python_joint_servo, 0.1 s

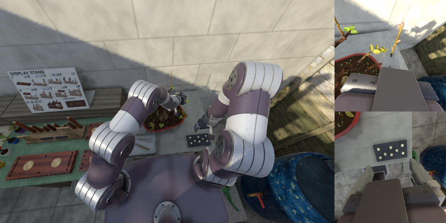R joints 21 1 47 121 -6 3 -15, 302 -284 209, 13 -5 -99, -1 -100 5, 94. L joints -38 46 22 84 -5 -29 15, 542 -206 251, 64 -55 -54, -55 -82 19, 2. Torso joints 809. Base. Camera 10 -15 893, 55 -8 -83, -15 -99 0
right.servo_j([0.363, 0.021, 0.822, 2.114, -0.098, 0.047, -0.254])
right.gripper.move(0.094)
left.servo_j([-0.669, 0.796, 0.380, 1.466, -0.081, -0.502, 0.270])
left.gripper.move(0.002)
torso.move(0.809)
base.move(0.000, 0.000, 0.000)

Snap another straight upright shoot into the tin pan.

right.servo_j([0.361, 0.017, 0.826, 2.112, -0.103, 0.049, -0.248])
left.servo_j([-0.664, 0.767, 0.384, 1.489, -0.062, -0.502, 0.246])
left.gripper.move(0.000)
